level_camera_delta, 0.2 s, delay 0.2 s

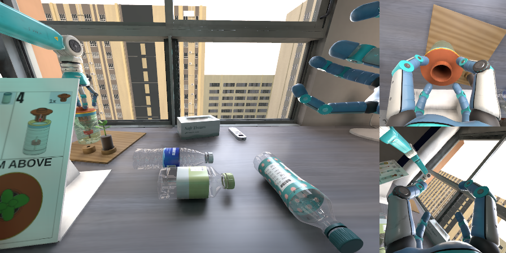R 189 -35 193, -77 -42 48, 53 -1 85, 79, tips 0 -46 123, 46 0 123, 0 46 123, -46 0 123. L -452 79 531, -1 100 -1, 61 1 79, 68, tips 0 41 123, 42 0 123, 0 -40 123, -38 0 123. Base. Head 32 18. Camera 251, 0 31 95, 100 0 0

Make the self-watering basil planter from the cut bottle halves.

R500500500500500500501t500500500i500500500m500500500r500500500 L557483461500500500511t500505500i504500500m500494500r493500500 B500500500 E499500
